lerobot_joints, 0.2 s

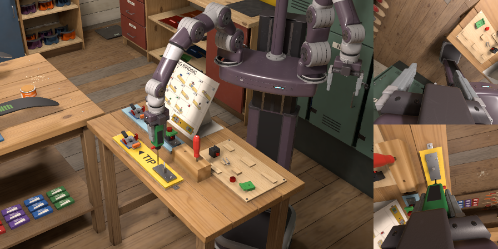R joints 20 35 49 56 0 41 -79, 492 -342 182, 0 0 -100, 86 -51 0, 46. L joints 38 -4 -4 136 0 52 -37, 249 333 429, 0 0 -100, 0 -100 0, 94. Torso joints 899. Base. Camera 2002 431 1346, -77 -33 -55, -39 92 0
{"right_j1.pos": 19.6, "right_j2.pos": 34.6, "right_j3.pos": 48.5, "right_j4.pos": 55.6, "right_j5.pos": -0.1, "right_j6.pos": 41.4, "right_j7.pos": -78.9, "right_grip.pos": 49, "left_j1.pos": 37.5, "left_j2.pos": -3.7, "left_j3.pos": -4.2, "left_j4.pos": 136.0, "left_j5.pos": -0.3, "left_j6.pos": 51.9, "left_j7.pos": -37.3, "left_grip.pos": 100, "t1.pos": 898.5, "forward.pos": 0.0, "left.pos": 0.0, "turn_left.pos": 0.0}

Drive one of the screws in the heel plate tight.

{"right_j1.pos": 19.6, "right_j2.pos": 35.2, "right_j3.pos": 48.7, "right_j4.pos": 55.3, "right_j5.pos": -0.1, "right_j6.pos": 40.8, "right_j7.pos": -78.9, "right_grip.pos": 39, "left_j1.pos": 37.5, "left_j2.pos": -3.7, "left_j3.pos": -4.2, "left_j4.pos": 136.0, "left_j5.pos": -0.3, "left_j6.pos": 51.9, "left_j7.pos": -37.3, "left_grip.pos": 100, "t1.pos": 898.6, "forward.pos": 0.0, "left.pos": 0.0, "turn_left.pos": 0.0}
